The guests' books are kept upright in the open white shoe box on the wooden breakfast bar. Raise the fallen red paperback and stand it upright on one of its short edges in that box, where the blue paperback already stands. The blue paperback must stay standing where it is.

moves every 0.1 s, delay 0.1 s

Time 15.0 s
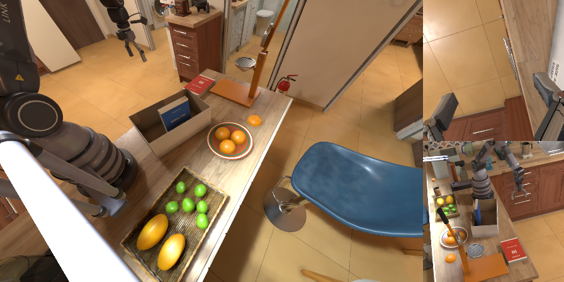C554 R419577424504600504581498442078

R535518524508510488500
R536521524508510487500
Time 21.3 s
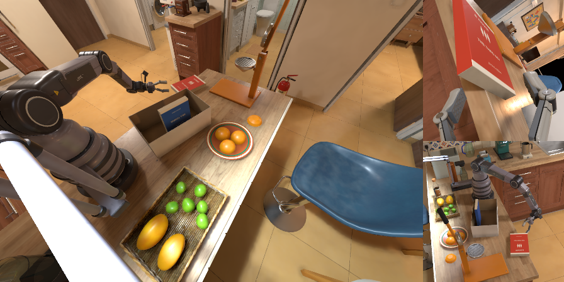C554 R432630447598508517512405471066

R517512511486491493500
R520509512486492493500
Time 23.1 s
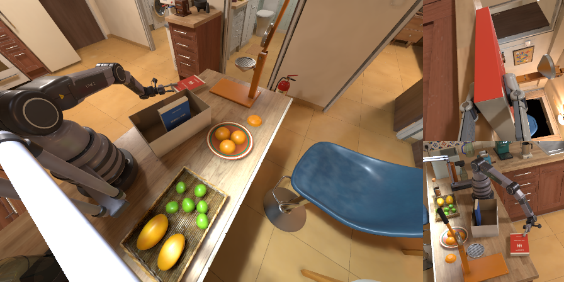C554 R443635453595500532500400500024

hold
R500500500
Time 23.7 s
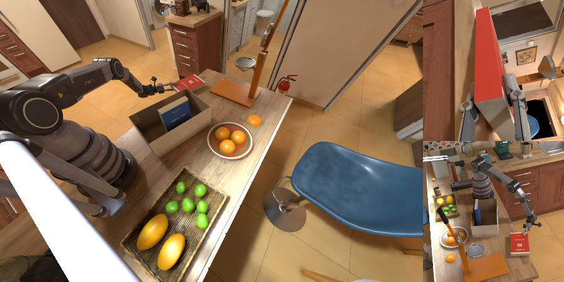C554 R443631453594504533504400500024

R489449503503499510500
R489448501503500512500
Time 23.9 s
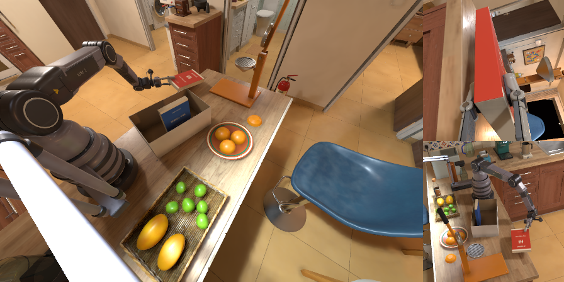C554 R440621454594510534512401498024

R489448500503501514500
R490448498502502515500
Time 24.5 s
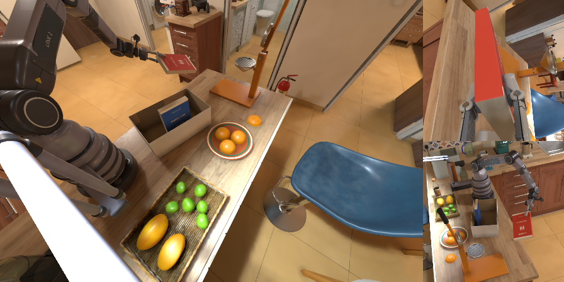C554 R434588451585542530546412493024

R498462486499506516500
R499464484498506516500
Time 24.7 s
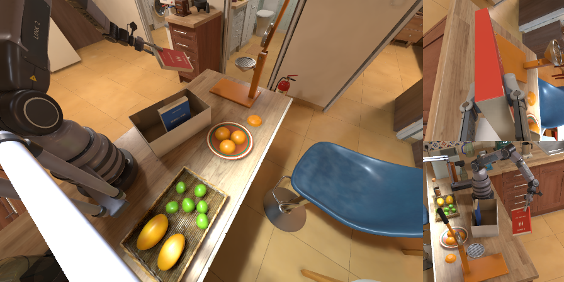C554 R433579448580553527557418492024

R500468483498506516500
R502471481498507515500
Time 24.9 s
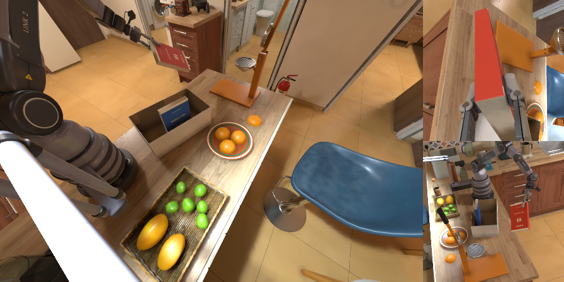C554 R433572445574564522567426490024

R504474479497508514500
R505477478496508514500
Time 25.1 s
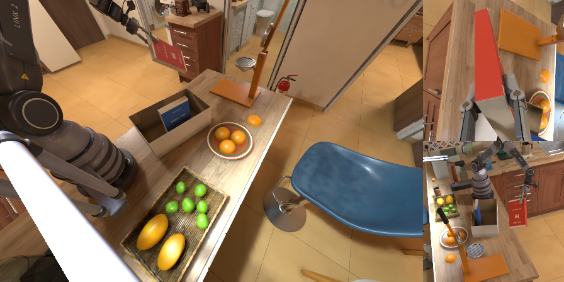C554 R433566440566573517575435488024

R506479477495509515500
R507482476495510514500
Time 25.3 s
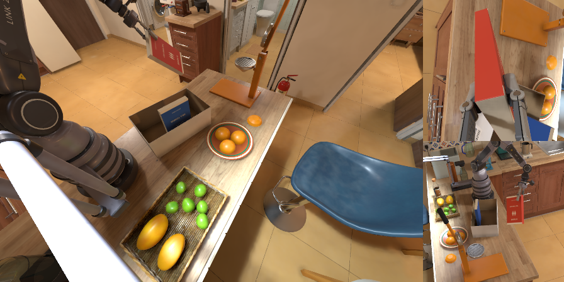C554 R434561435558581510581443485024

R508485475496510513500
R509487473496510513500
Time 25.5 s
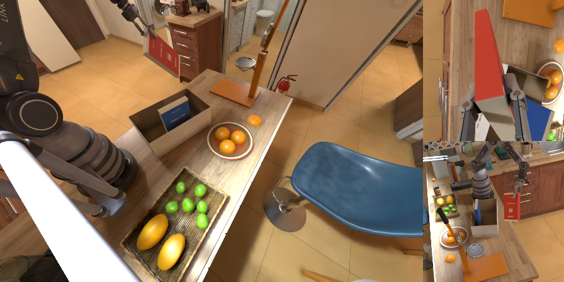C554 R436558430549587503586452480024

R510489472495511513500
R511491472495511513500
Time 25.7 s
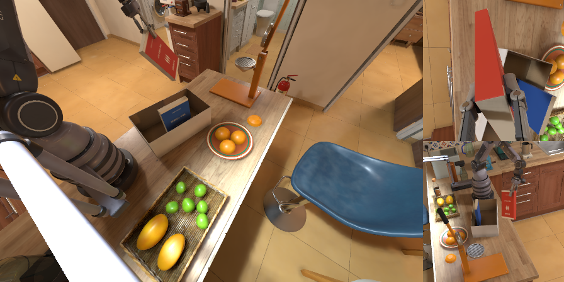C554 R438555424540592497589461475024

R512493471495511512500
R513496470495512512500
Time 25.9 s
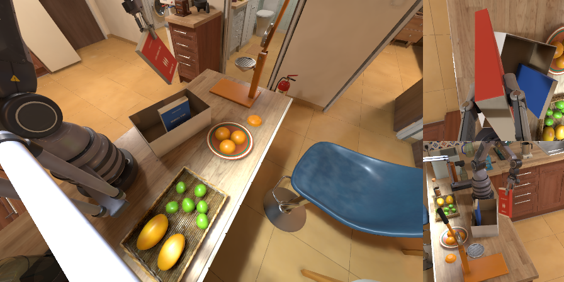C554 R441553417529595490590469469024

R513498470496512512500
R514500470496513511500
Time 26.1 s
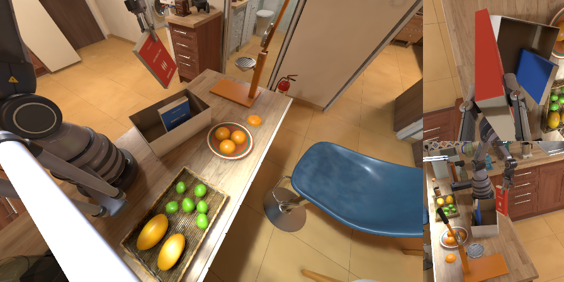C554 R444553411519597485589476461024

R515501469496513511500
R515503468496513511500
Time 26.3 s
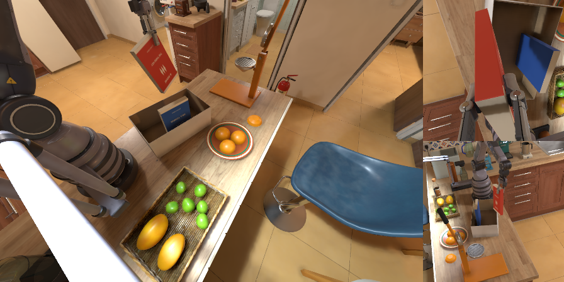C554 R447553404509598480587483453024

R515505468496514510500
R516507468497515510500
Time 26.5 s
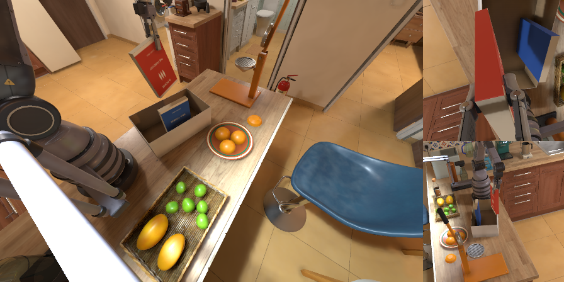C554 R450554397498597477583489445024

R517510469497515510500
R516512471497514510500
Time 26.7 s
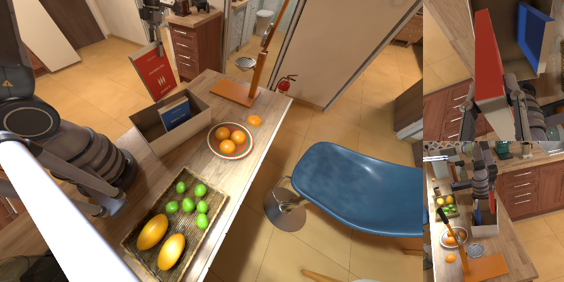C554 R454556390488596477576494436024

R512511478498511508500
R508508486499507505500
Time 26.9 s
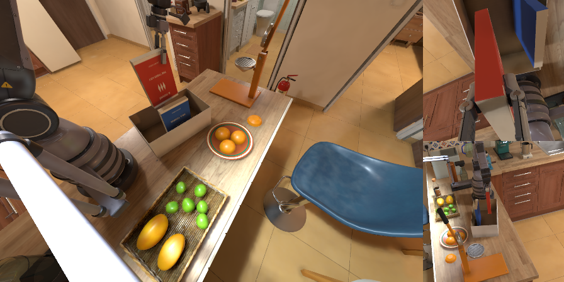C554 R457559384478595476569498428024

R503504493500504503500
R501501498
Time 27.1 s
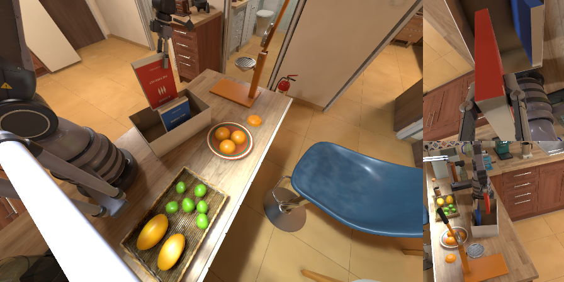C554 R458561381475594477566500425024

hold
hold
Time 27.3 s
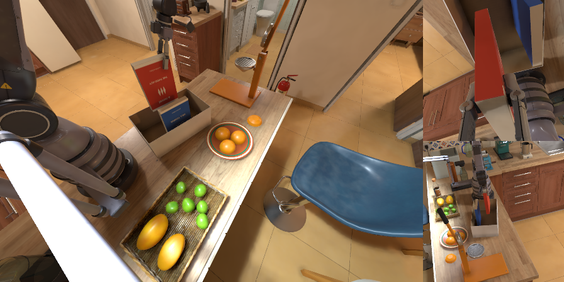C554 R458561381474594478566500425024

R500510500
R500523500499499500500
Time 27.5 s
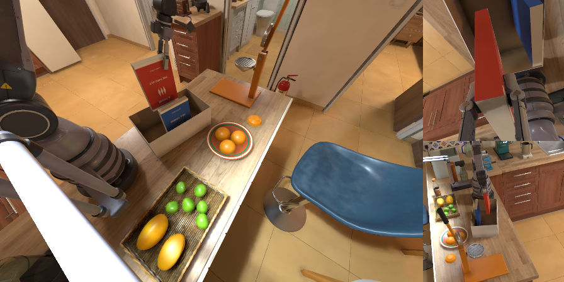C554 R459561381474594478566500425024

R500535500
R500542500
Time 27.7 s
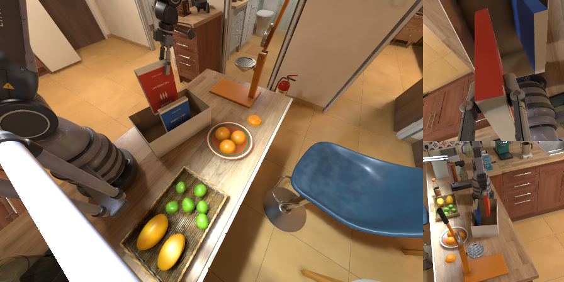C554 R459568381475594477566500425024

R500545500
R500543500
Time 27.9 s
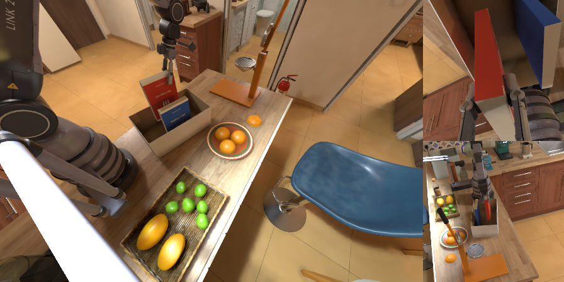C554 R459578381475594477566500425024

R500535500
R500526500
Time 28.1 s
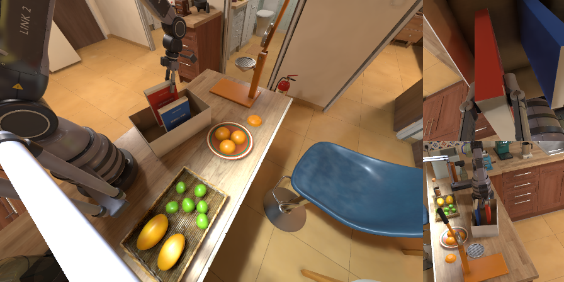C554 R459588381475594477566500425024

R500517500
R500510500
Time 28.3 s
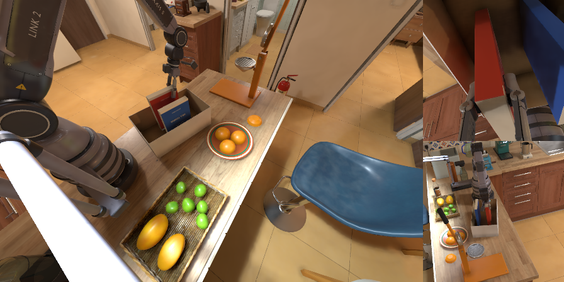C554 R459593381475594477566500425024

R500504500
hold
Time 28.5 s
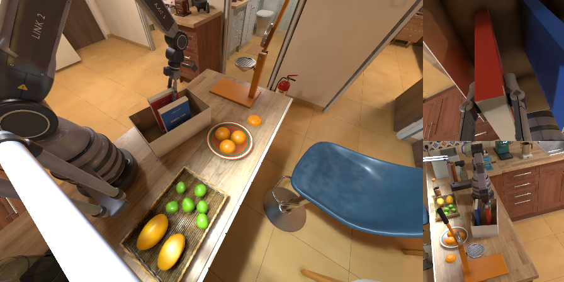C554 R459595381475594477566500425024

hold
R500499500
R500502500
R500504500
R500499500
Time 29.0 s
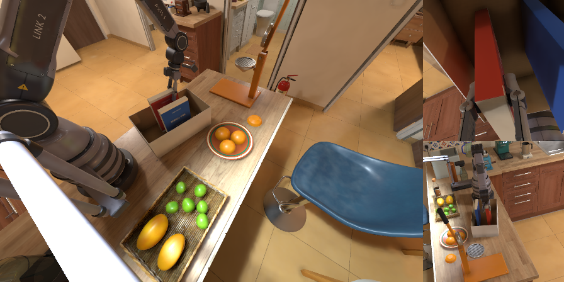C554 R459595381474594477566500425024

hold
hold
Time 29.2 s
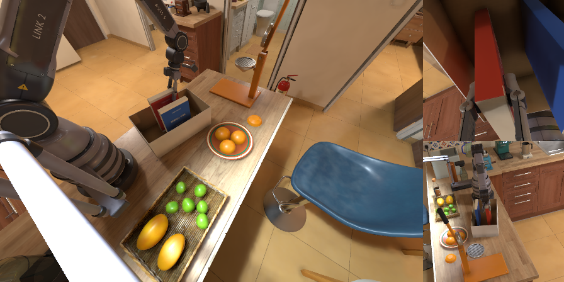C554 R459595381474594477566500425024

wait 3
R500500500500500500524
hold
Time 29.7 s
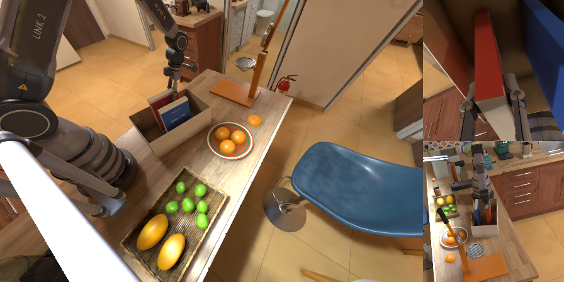C554 R459595381475594477566500425024

hold
hold
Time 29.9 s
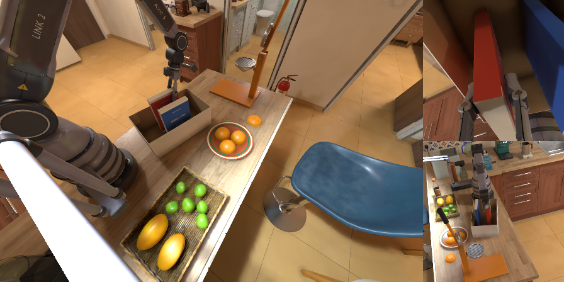C554 R459595381475594477566500425030

hold
hold
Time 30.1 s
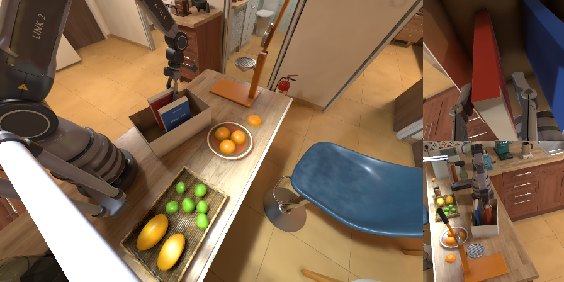C554 R459595381475594477566500425046

R500499500
R501491501
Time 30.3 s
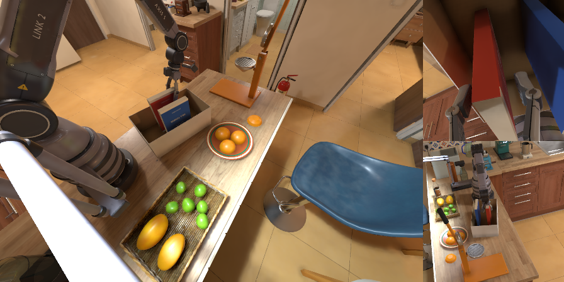C554 R459595381475594477566500425048

R502480502
R504468504
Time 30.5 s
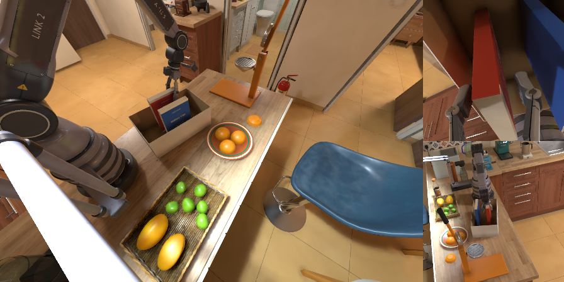C554 R459593381474594477566500425048

R506460505500500500540
R506460505500500500540
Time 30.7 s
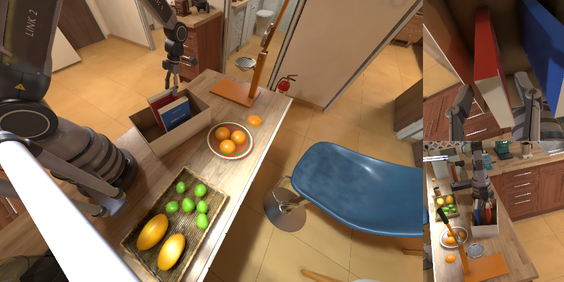C554 R459587382475594477566500425048

R505464504500500500540
R503473503500500501539
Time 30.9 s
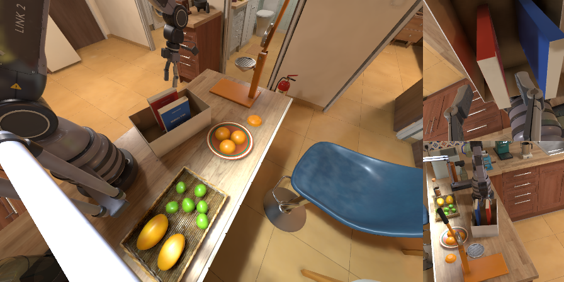C554 R461577383475594477566500425053

R502483502
R501492501
